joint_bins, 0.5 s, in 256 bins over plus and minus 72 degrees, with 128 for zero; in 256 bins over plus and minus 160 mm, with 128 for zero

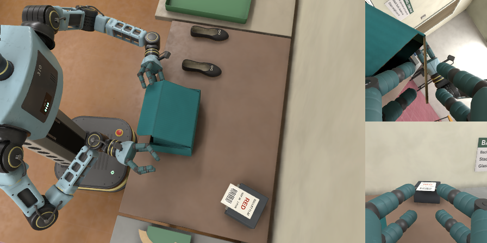R joints 4 36 -51 127 -67 -76 172, 480 -181 160, 96 -28 7, -28 -96 -1, 24, tips 19 -20 131, 19 20 131, -19 20 131, -19 -20 131. L joints 4 42 -19 98 141 -64 49, 435 117 145, 13 -98 14, -57 4 82, 24, tips 19 20 131, 19 -20 131, -19 -20 131, -19 20 131. Torso joints 646. Base. Camera 643 -378 1158, -7 33 -94, 100 9 -4

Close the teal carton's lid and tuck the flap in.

128 128 128 128 128 128 128 55 128 128 128 128 128 128 128 128 128 128 128 128 128 128 128 128 128 128 128 15 128 123 128 128 134 128 128 134 128 128 122 128 128 128 128 128
